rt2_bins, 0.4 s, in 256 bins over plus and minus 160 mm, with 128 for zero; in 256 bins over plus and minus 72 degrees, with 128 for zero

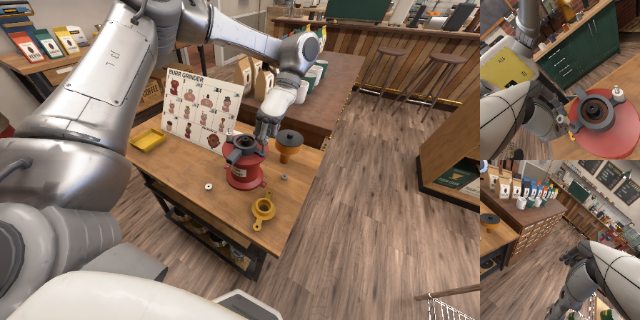R 406 -389 444, 0 0 -100, 100 0 0, 104, tips 9 -10 133, 25 112 135, 7 113 135, -11 113 131. L 534 138 221, 0 0 -100, 99 -14 0, 12, tips 16 -37 134, 25 -65 135, 7 -66 135, -11 -44 65. Base. Head 25 45. Camera 128 33 546, 64 30 -71, 42 -91 0

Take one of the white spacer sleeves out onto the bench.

0 128 128 128 128 128 128 0 128 128 128 128 128 128 128 128 128 128 128 128 134 73 123 128 128 117 255 128 124 127 128 130 128 127 129 127 128 127 126 128 128 128 128 128
